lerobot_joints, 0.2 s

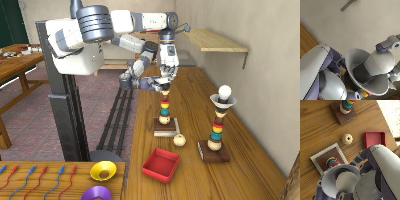R joints 113 40 -105 98 101 -91 113, 529 -158 303, -27 42 -87, 48 -72 -50, 36, tips 17 13 124, 15 83 125, 6 46 61, -10 43 55, -22 42 49. L joints 73 0 -112 102 -19 -101 -163, 523 -152 233, 71 -70 0, -70 -71 0, 27, tips 15 -17 124, 15 -73 125, 6 -45 63, -10 -43 55, -22 -42 51. Torso joints 744. Base. Camera 576 -1014 588, -13 89 -45, 99 15 1
{"right_j1.pos": 113.4, "right_j2.pos": 39.6, "right_j3.pos": -104.7, "right_j4.pos": 98.1, "right_j5.pos": 101.2, "right_j6.pos": -90.6, "right_j7.pos": 112.6, "right_grip.pos": 38, "right_thumb_x.pos": 16.6, "right_thumb_y.pos": 13.3, "right_thumb_z.pos": 124.4, "right_index_x.pos": 14.5, "right_index_y.pos": 83.0, "right_index_z.pos": 125.4, "right_middle_x.pos": 6.4, "right_middle_y.pos": 45.7, "right_middle_z.pos": 60.5, "right_ring_x.pos": -10.4, "right_ring_y.pos": 43.4, "right_ring_z.pos": 54.6, "right_little_x.pos": -22.3, "right_little_y.pos": 42.5, "right_little_z.pos": 49.4, "left_j1.pos": 73.2, "left_j2.pos": -0.3, "left_j3.pos": -111.9, "left_j4.pos": 102.3, "left_j5.pos": -18.5, "left_j6.pos": -100.8, "left_j7.pos": -163.0, "left_grip.pos": 29, "left_thumb_x.pos": 15.0, "left_thumb_y.pos": -16.6, "left_thumb_z.pos": 124.1, "left_index_x.pos": 15.1, "left_index_y.pos": -73.2, "left_index_z.pos": 125.4, "left_middle_x.pos": 6.3, "left_middle_y.pos": -44.9, "left_middle_z.pos": 62.5, "left_ring_x.pos": -9.7, "left_ring_y.pos": -43.2, "left_ring_z.pos": 55.3, "left_little_x.pos": -22.1, "left_little_y.pos": -41.9, "left_little_z.pos": 50.5, "t1.pos": 743.7, "forward.pos": 0.0, "left.pos": 0.0, "turn_left.pos": 0.0}

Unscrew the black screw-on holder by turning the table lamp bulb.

{"right_j1.pos": 113.3, "right_j2.pos": 39.8, "right_j3.pos": -104.8, "right_j4.pos": 98.5, "right_j5.pos": 101.0, "right_j6.pos": -90.4, "right_j7.pos": 112.3, "right_grip.pos": 22, "right_thumb_x.pos": 17.7, "right_thumb_y.pos": 29.4, "right_thumb_z.pos": 122.5, "right_index_x.pos": 15.0, "right_index_y.pos": 69.4, "right_index_z.pos": 124.3, "right_middle_x.pos": 6.4, "right_middle_y.pos": 45.7, "right_middle_z.pos": 61.5, "right_ring_x.pos": -10.4, "right_ring_y.pos": 43.4, "right_ring_z.pos": 55.6, "right_little_x.pos": -22.3, "right_little_y.pos": 42.5, "right_little_z.pos": 50.4, "left_j1.pos": 73.2, "left_j2.pos": -0.2, "left_j3.pos": -112.0, "left_j4.pos": 102.4, "left_j5.pos": -18.6, "left_j6.pos": -100.9, "left_j7.pos": -163.0, "left_grip.pos": 34, "left_thumb_x.pos": 15.0, "left_thumb_y.pos": -12.6, "left_thumb_z.pos": 124.1, "left_index_x.pos": 15.1, "left_index_y.pos": -78.2, "left_index_z.pos": 125.4, "left_middle_x.pos": 6.3, "left_middle_y.pos": -44.6, "left_middle_z.pos": 63.1, "left_ring_x.pos": -9.9, "left_ring_y.pos": -43.5, "left_ring_z.pos": 55.1, "left_little_x.pos": -21.7, "left_little_y.pos": -41.9, "left_little_z.pos": 50.5, "t1.pos": 743.6, "forward.pos": 0.0, "left.pos": 0.0, "turn_left.pos": 0.0}
